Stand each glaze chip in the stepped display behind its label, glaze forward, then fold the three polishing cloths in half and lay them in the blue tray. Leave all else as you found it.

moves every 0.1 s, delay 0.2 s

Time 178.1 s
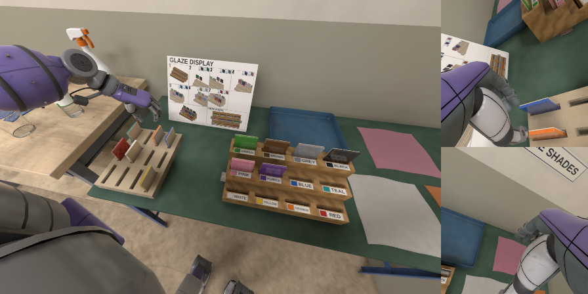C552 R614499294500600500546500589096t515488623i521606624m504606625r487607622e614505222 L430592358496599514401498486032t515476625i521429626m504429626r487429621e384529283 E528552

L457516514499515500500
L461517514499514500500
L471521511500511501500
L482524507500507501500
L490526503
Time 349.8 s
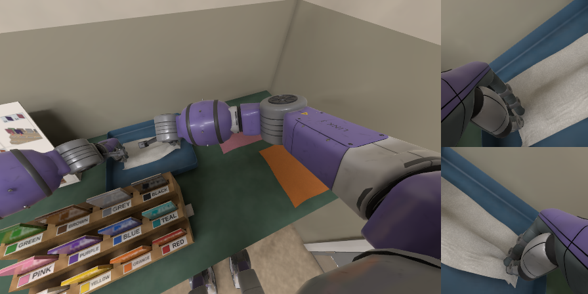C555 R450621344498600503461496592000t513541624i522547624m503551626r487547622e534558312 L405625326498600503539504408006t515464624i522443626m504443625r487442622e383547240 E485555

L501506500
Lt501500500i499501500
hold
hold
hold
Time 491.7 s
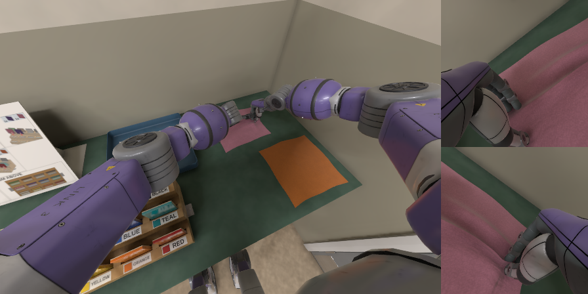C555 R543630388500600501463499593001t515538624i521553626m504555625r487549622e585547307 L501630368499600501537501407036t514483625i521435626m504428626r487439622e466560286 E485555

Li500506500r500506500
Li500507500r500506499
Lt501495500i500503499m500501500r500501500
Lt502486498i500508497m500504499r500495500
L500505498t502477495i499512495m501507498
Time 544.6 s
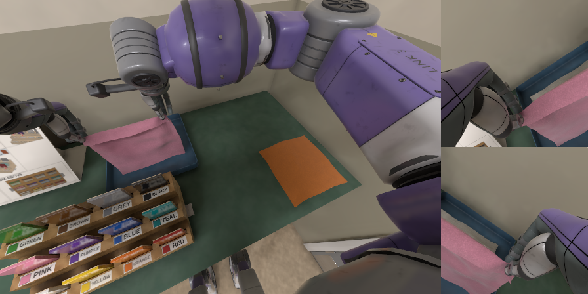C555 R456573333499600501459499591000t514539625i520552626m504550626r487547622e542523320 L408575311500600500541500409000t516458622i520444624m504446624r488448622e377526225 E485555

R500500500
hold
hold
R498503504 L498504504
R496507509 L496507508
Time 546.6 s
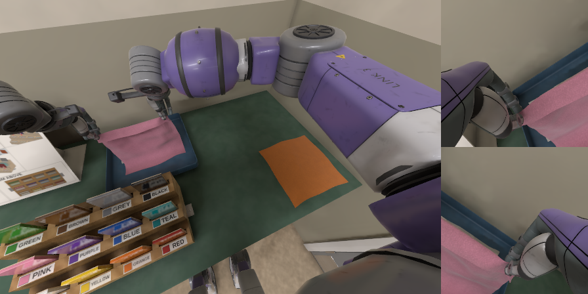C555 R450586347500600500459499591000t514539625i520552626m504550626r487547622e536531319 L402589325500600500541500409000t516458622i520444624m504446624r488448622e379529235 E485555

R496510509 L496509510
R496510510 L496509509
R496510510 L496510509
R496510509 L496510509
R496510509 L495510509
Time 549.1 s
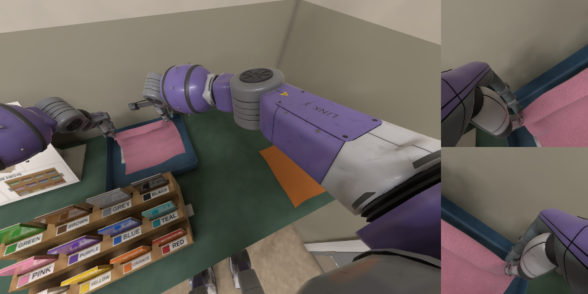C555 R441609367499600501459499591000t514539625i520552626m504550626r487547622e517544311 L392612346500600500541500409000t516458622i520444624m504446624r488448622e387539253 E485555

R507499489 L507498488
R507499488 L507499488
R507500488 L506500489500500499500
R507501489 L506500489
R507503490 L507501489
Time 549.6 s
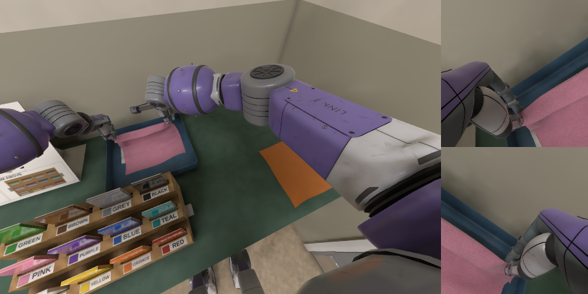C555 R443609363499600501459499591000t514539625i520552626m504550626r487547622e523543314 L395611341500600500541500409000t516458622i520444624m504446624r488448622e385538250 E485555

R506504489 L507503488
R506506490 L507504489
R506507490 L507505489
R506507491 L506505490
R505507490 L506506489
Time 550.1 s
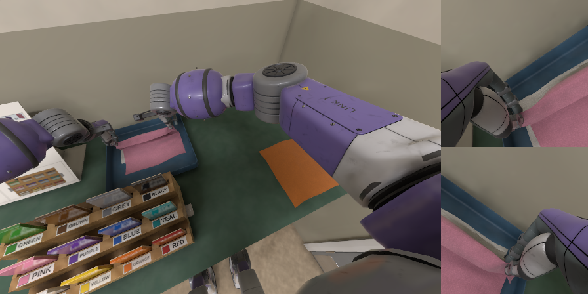C555 R447610357499600501459499591000t514539625i520552626m504550626r487547622e529544315 L399612335500600500541500409000t516458622i520444624m504446624r488448622e383539245 E485555

R505507490 L506506490
R505509491 L505507490e499499496
R504510492 L505508490
R504509492 L505509491
R504511492 L505510491
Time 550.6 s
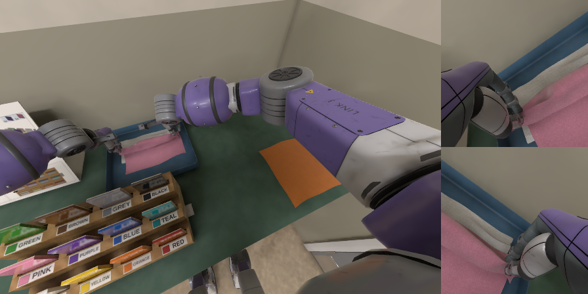C555 R450615352499600501459499591000t514539625i520552626m504550626r487547622e533546316 L402616329500600500541500409000t516458622i520444624m504446624r488448622e382540243 E485555

R503511493 L504509492
R503510494 L504510492
R503511495 L504511493
R502512496 L503511494
R502511496 L502511495
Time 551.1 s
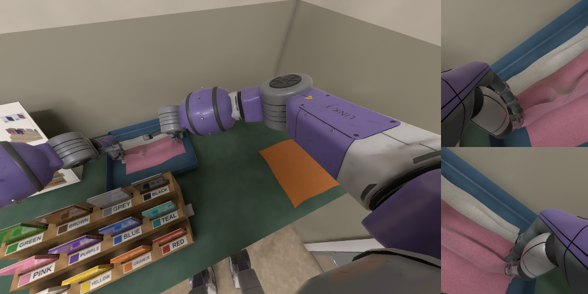C555 R452621348499600501459499591000t514539625i520552626m504550626r487547622e534549315 L405621325500600500541500409000t516458622i520444624m504446624r488448622e382542241 E485555

R501506498 L501506497
hold
hold
hold
R501497498 L499498500
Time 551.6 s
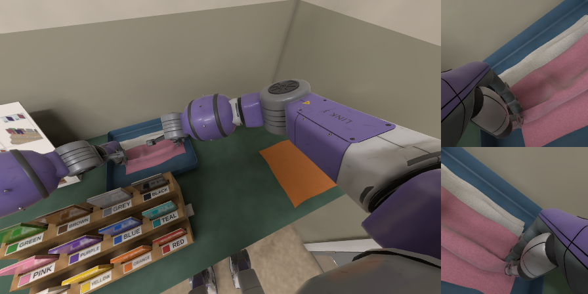C555 R453625346499600501459499591000t514539625i520552626m504550626r487547622e534551314 L406625322500600500541500409000t516458622i520444624m504446624r488448622e382544240 E485555

R502494496500501499500 L499495499
R502494496 L500494498
R502495494 L501495497
R503497494 L502497496
R503499493 L502498495500500501500
R504501492 L502500494
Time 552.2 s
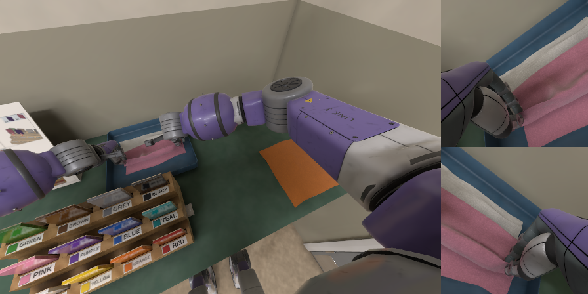C555 R454623344500600501460499592000t514539625i520552626m504550626r487547622e536550315 L406623322500600500541500409000t516458622i520444624m504446624r488448622e382543239 E485555

R504501493 L502500494
R502500496
hold
hold
R499503501 L500503500
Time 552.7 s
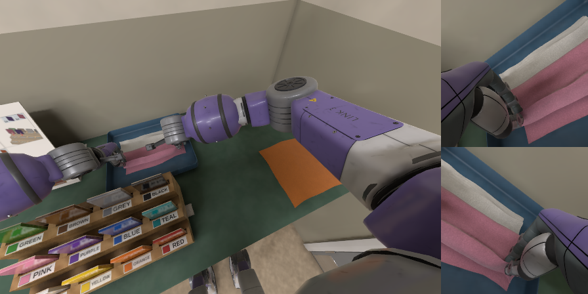C555 R455623341500600501460499592000t514539625i520552626m504550626r487547622e538550315 L407622319499600500541500409000t516458622i520444624m504446624r488448622e381543237 E485555

R499506502 L500506501500500499500
R499507503 L500507502
R498505504 L499505502
R498505505 L499505503
R498505505 L499505504
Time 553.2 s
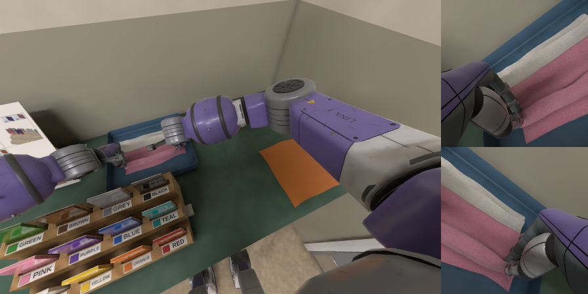C555 R455625342500600501460500592000t514539625i520552626m504550626r487547622e537551315 L407625319500600500541500409000t516458622i520444624m504446624r488448622e381544238 E485555

R498505505 L499505504
R498504504 L498504503
R499502503 L499503502
hold
hold
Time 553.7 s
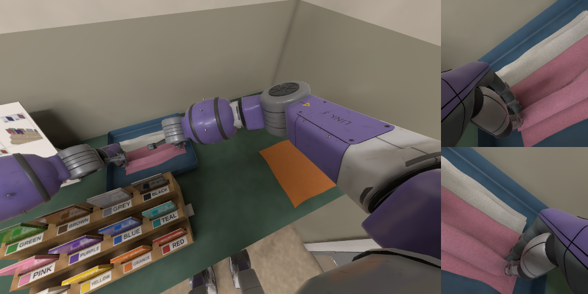C555 R454627344500600500460500592000t514539625i520552626m504550626r487547622e535553314 L406627321500600500541500409000t516458622i520444624m504446624r488448622e382545239 E485555

hold
hold
hold
Rt502519493i500489496m500495498r500501500 Lt500491497i500507498
Rt502508496i501498498m499504499r500509501 Lt500501500i501500500m500496501r500494500
Rt501492499i501511500m499515501r499516500 Lt499512502i501491500m500488501r500489500
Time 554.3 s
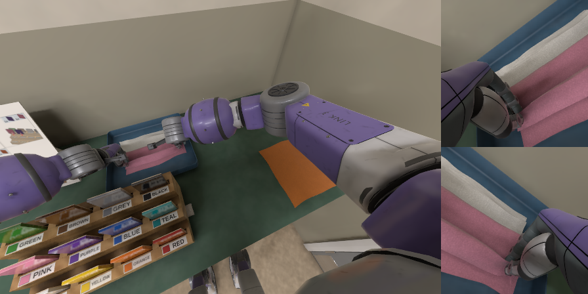C555 R454627345500600501460500592000t514539625i520552626m504550626r487547622e535553314 L406627321500600500541500409000t516458622i520444624m504446624r488448622e382545239 E485555

Rt500485499i500517500m500519500r500517500 Lt499518502i500486500m500485501r500484500
Rt500482500i499518499m500516500r501511499 Lt499517502i500487501
Rt500489500i500510499r501510500 Lt500509501i500493501r500492500
Rt500496500i500503500
Rr500504500
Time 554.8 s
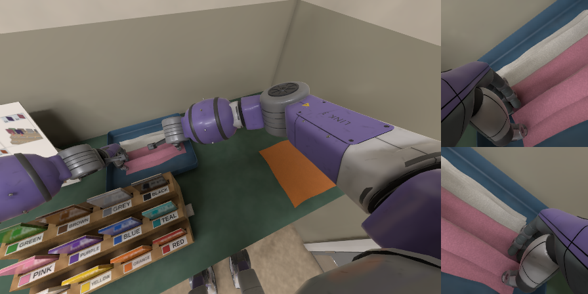C555 R454627345500600501460499592029t515525624i521569625m504569625r487565622e535553314 L406627321500600500541500409029t515475624i521431625m504431625r488432622e382545239 E485555

Ri500499500
Rm500499500
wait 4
R498497500501499501500 L501496502501500500500e499496502
R496495501502499502500 L502493504502500501500
R495496502502500502500 L503495507502500501500
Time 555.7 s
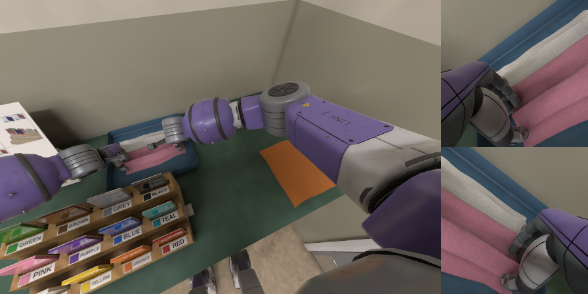C555 R454627345500600501460499592031t515523624i521570625m504570625r488570622e535553314 L406627321500600500541500409031t515476624i521430626m504430625r488429622e382545239 E485555

R494499503503500501500 L504499508502500501500
R495504502 L503504506
R497507500 L502507503
R499505500 L501505502
hold
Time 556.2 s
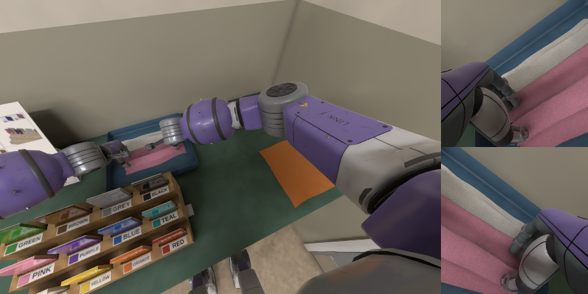C555 R451626346498600505459495591031t515523624i521570625m504570625r488570622e533553314 L407626324499600503541503409031t515476624i521430626m504430625r488429622e383545242 E485555

L500500500
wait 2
R500501500 L500501500
R500503500 L500503500
R500503500 L500503500
R500503500 L500503500
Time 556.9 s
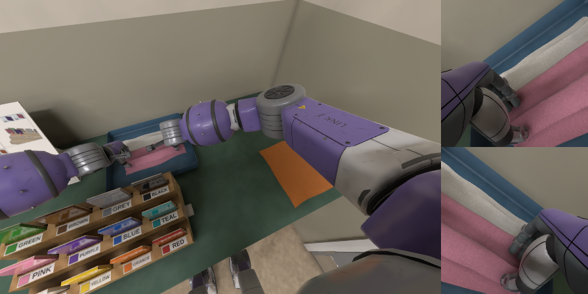C555 R451627346498600505459495591031t515523624i521570625m504570625r488570622e533554313 L408627325499600503541503409031t515476624i521430626m504430625r488429622e383546242 E485555

R500503500 L500503500
R500504500 L500503500
Rm500501500 L500504500
hold
Rt501501500
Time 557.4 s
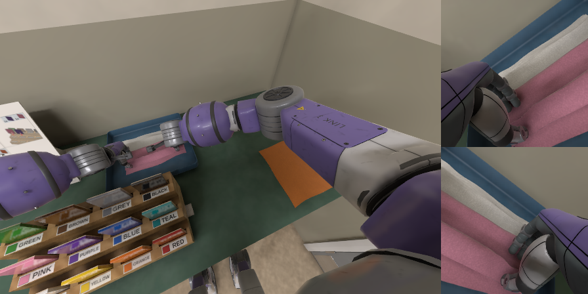C555 R451628346498600505459495591031t515523624i521570625m504569625r488570622e532554313 L408629325499600503541504409031t515476624i521430626m504430625r488429622e384547243 E485555

Lm500500501
Rt501501501m501501501
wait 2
R500503501
R500503501499500500500t501500500
Li500501499
Rt501498500i500502500m500502500r500502500 L500503500t500503500i500498499m501497500r500498500
Rt501491500i500508500m500509500r500508500 L500502500499500500500t500510500i500491500m501490500r500492500
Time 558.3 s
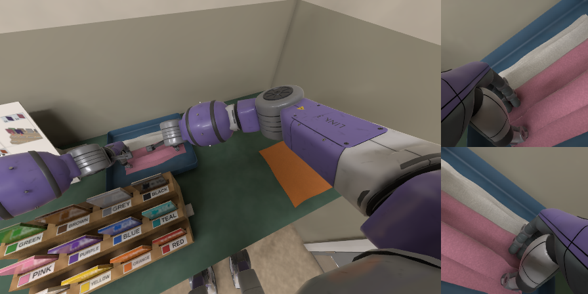C555 R451628346498600504459496591031t515524625i521570625m505570625r488570622e532554313 L408629325499600503541504409031t515476624i521430626m504430625r488429622e384547243 E485555

Rt501487499i500510500m499514500r500510500 Lt501514500i500489501m501486500r500490500
Rt501486499m499514500 L499503500t501514500m500486500
Rt501487499m499511500 Lt501510500i500496500m500489500
Rt501490500 Lt500507500
L500503499499500499500i500498500
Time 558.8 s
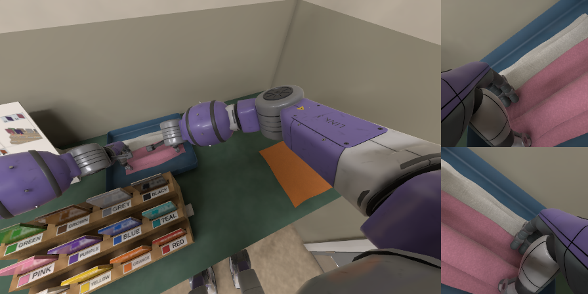C555 R451628346498600504459496591051t515514624i521580625m504582625r488580622e532554313 L407629325499600503541503409053t515488624i521421626m505418625r487420622e384547243 E485555

R501503500499500499500t500499500i500499500m500504500r500499500 Lt499500500i499500500m499496501r500502500
Rt500510500i500496500m500498500r500496500 Lt500491500i500504500m499501501r500504500
Rt500517499i500492499m500495500 Lt501484499i500508499m500504500
R500503500t500520498i500491499m500494500 Lt501479498i500510499m500506500
Ri500493499m500493500r500497500 L499504500t501486498i500508499m500506500r500502500
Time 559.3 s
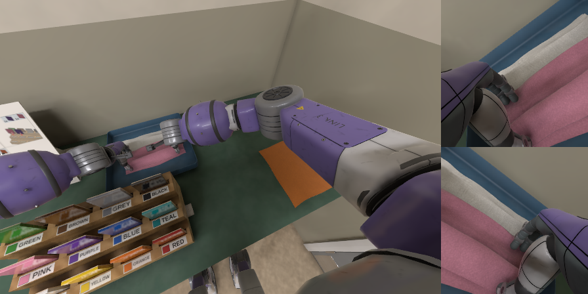C555 R451628346499600503459497591054t516513624i521578625m504585625r488578622e532554313 L408629325499600502541502409054t515487624i521421625m504415625r488422622e384547243 E485555

Rt500505500i500496500r500496500 Lt500494499m500505500r500505500
Rt499499501m500495500r500494500 Lt500501500m500505500r500506500
Rt499496502r500495500 Lt500503501r500505500
Rm500497501r500496500 Lt500504501i500501501m500502501r500503500
Rt499497501i500500501r500497500 Li500500501r500502500
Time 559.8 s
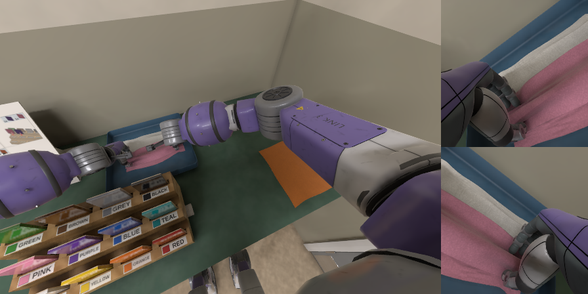C555 R451629346499600504459496591030t516528623i521569624m504577624r488572622e532554313 L407629326499600503541503409031t516472623i521430624m504423624r488428622e384547243 E485555

Rm500498501r500497500 Lt499503501r500502500
Rt500497500 Lm500502501r500502500
Rt500498500m500497500r500498500
R501504499 Lr500501500
Lr500501500
R501503499t500498501 L500503498500500500500
R501502499
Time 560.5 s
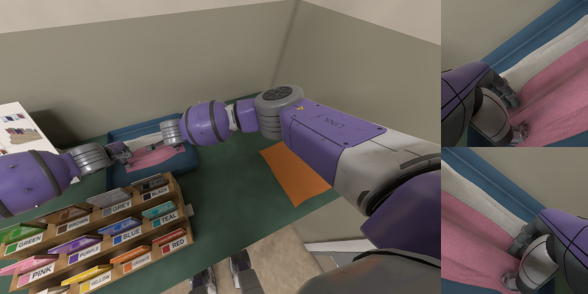C555 R451628346499600504459496591031t515525624i521569625m504575625r488567622e532554313 L407629326499600503541503409033t515476624i521430625m504424625r488432622e384547243 E485555

R500502499500500500500 L500502498
Rr500499500
Rt500499500i500499500
L500502499
R501501500
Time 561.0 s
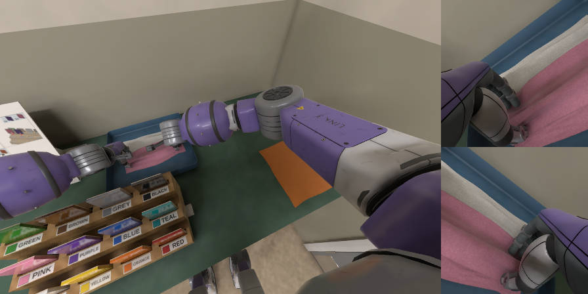C555 R451628346498600504459496591032t515524624i521569625m504574625r488566622e532554313 L407629325499600503541504409034t515476624i521430625m504424625r488433622e384547243 E485555

hold
R500502500
L500501499
hold
L500502500
Li500501500
hold
Lr500501500
Lm500501500
Ri500501500
Rt500496500i500505500m500502500r500505500 Lt500504500i500496500m500499500r500495500
Rt500490500i500511500m500507500r500512500 Lt500510500i500490500m500495500r500488500
Rt500487500i500514500m500509500r500512500 Lt500512500i500487500m500493500r500488500
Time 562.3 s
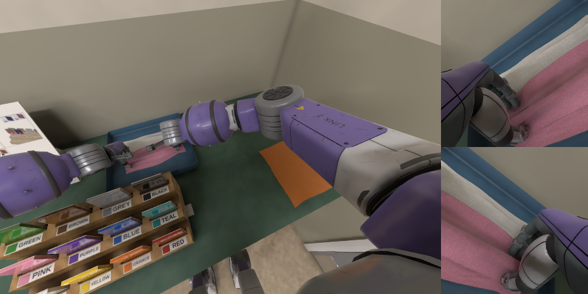C555 R451628346499600504459496591031t515524624i521568625m504573625r488566622e532554313 L407629325499600503541503409033t515476624i521431625m504425625r488433622e384547243 E485555

Rt500488500i500511500m501508500r500513500 Lt500511500i500489500m500493500r500488500
Rt500491500m501506500 Lt500509500i500493500m500494500
Rt500493500 Lt500507500m499495500
Rm500503500 Li500497500
Rm500502501
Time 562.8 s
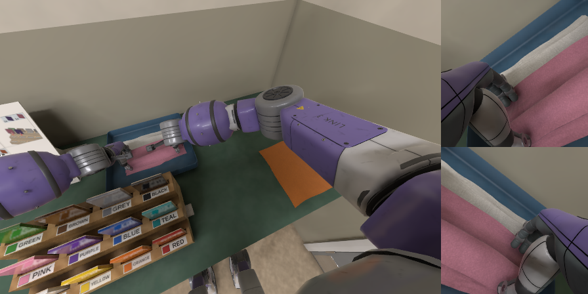C555 R451628346499600504459496591056t515512624i521583625m504583625r488582622e532554313 L408629325499600503541503409055t515488624i521417625m504418625r488418622e384547243 E485555

Rt499497500
R500501499t499498500 Lt501499500r500502500
Lt501492500i500503500m500501500r500505500
Rt500500501m500500501 Lt501488500i500506500m500503500
R500502500t500505500i500497500m500499500r500495500 Lt501487499i500507500
Rt501510500i500495500m500497499 Li500506500m500504500r500503500
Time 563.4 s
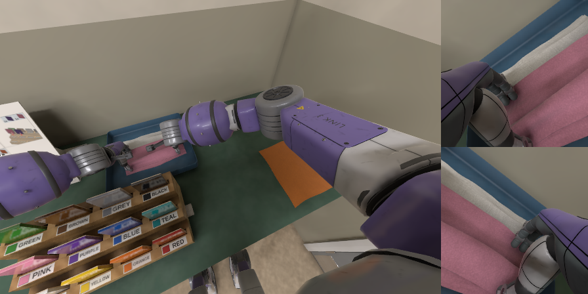C555 R451628346499600504459496591061t515508624i521583625m504585626r488583622e532554313 L408629325499600503541503409059t515490624i521416625m504416625r488418622e384547243 E485555

Rt501514499i500493500m500496499 Lm500504500r500504500
Rm500496499r500497500 Lt500499500m500504500r500505500
Rt500506500i500496500m500496500r500496500 Lt499501501r500504500
Ri500497500m500496500r500494500 Lm500503501r500503500
Rt499500500m500496500r500495500 Li500501500r500502500
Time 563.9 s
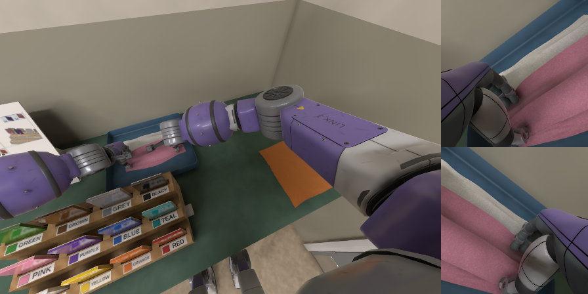C555 R451628346499600504459496591044t516520624i521577625m504582625r488578622e532554313 L408629325499600503541503409041t516478623i521423625m504421625r488425622e384547243 E485555

Ri500498500r500496500 Lt500501500r500502500
Rm500497500r500497500 Li500502500m500503500r500502500
Lr500502500
Rt500499500 L500501499
Rr500499500
hold
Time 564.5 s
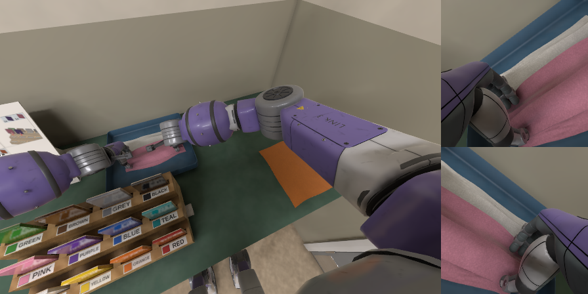C555 R451628346498600504459496591039t515521624i521574625m504576625r488570622e532554313 L408629325499600503541503409040t515479624i521425625m504424625r488430622e384547243 E485555

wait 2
L500502500500500500500
Rt500497501i500501501m500501501r500502500 Lt500502500i500498500m500499500r500498500
Rt499491501i500508501m500507501r500510501 Lt500509501i500492501m500493501r500490501
Rt500484500i500515500m500513500r500518500 Lt500516500i500485500m500486500r500482500
Rt500484500i500517499m500514500 L500501500t500517500i500485500m500485500r500482500
Rt500486500i500513499m500512500r500513499 Lt500515499i500488499m500487499r500487499
Rt500489500i500505500m500508500 Lt500511500i500495500m500491500
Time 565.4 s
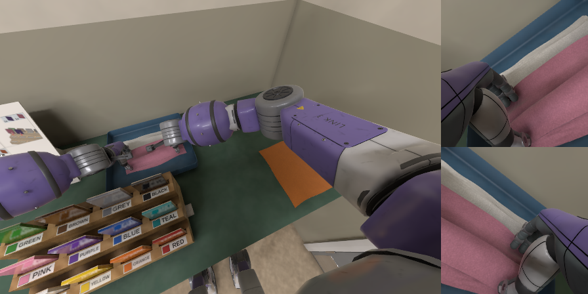C555 R451628346498600504459496591059t515511624i521584626m504585625r488583622e532554313 L408629325499600503541503409059t515489625i521415626m504416625r488417622e384547243 E485555

Rt500491499i500501500m500506500 L499501500i500499500m500494500
Rt500494499 Lt500504500
Rt500502500i500498500m500499500r500496500 Lt500501500i501500500r500502500
R500501500t500510501i500496500m500496500 Lt500491500i500503500m500503500r500504500
Rt500516501i500493501m500494500 Lt500483500i500507500m500506500
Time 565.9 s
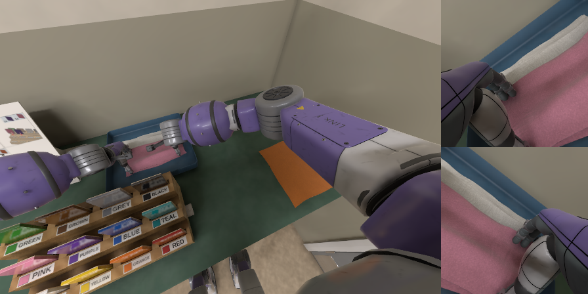C555 R451628346499600504459496591080t515499624i521592625m504595625r488592622e532554313 L408629325499600503541503409080t515501624i521408626m504405625r488408622e384547243 E485555

Rr500498500 Lt501481500i500508500m500507500
Rt501508500i500497500m500496500r500497500 Li500508500m500507500r500504500
Rt500502499i500498499m500496500r500495500 Li500506500m500507500r500508500
Rr500495500 Li500505499m500507500r500509500
Ri500498500m500496500r500495500 Lt500499499m500507500r500508500
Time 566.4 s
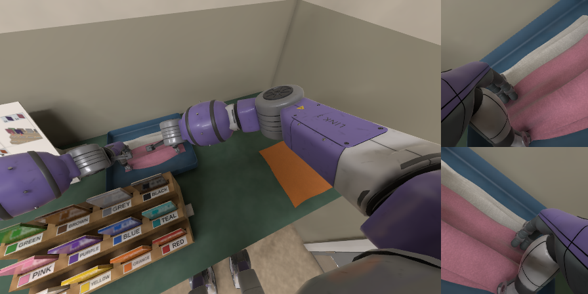C555 R451628346499600503459496591060t515512625i521585626m504589625r488586622e532554313 L408629325499600503541503409054t516483625i521417626m504412625r488413622e384547243 E485555

Rt500501500m500496500r500495500 L500502500i500503500r500506500
Lt499500500m500504500r500505500
Ri500499500r500497500 L500501500t499501500
Rm500498500 Lm500503500r500502500
R500496500 L500496500r500502500
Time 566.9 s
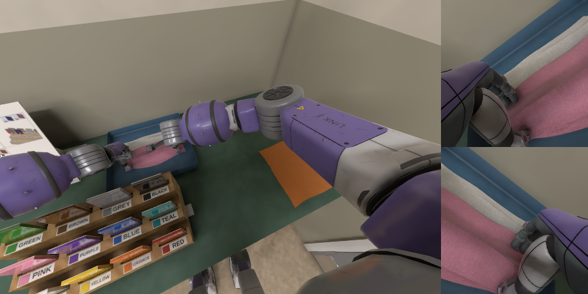C555 R451628346499600504459496591057t515512624i521582626m504585625r488579622e532554313 L408629325499600503541504409047t515483624i521421625m504419625r488425622e384547243 E485555

R500489501499500500500 L500488500
R500480501t500499500i500501500r500503500 L499479501m500502500
R500475501499501500500t500493500i500506500m500505500r500511500 L499475502t500502500i500499500m500500501r500497500
R500473501t500490500i500510500m500509500r500513500 L498473502499500499500t500508500i500494500m500494500r500489500
R500473501499500499500r500511500 L497473501t500513500i500488500m500488500r500484500
